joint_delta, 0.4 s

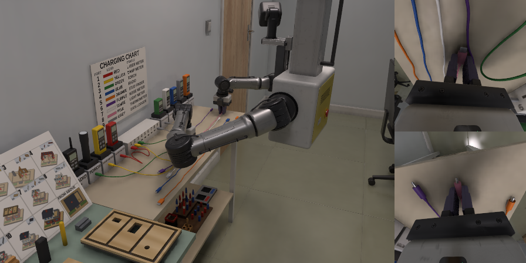R joints 65 50 -68 101 71 -98 129, 527 -298 15, 1 -9 -100, -99 -14 0, 11. L joints 65 47 -71 114 74 -97 160, 465 209 17, 0 0 -100, 99 11 0, 15. Torso joints 192. Base. Camera -366 1472 768, 47 -78 -41, -86 -52 0

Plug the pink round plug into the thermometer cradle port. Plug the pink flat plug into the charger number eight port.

R538471510492520460472489 L540480516473534468444485 B500500500
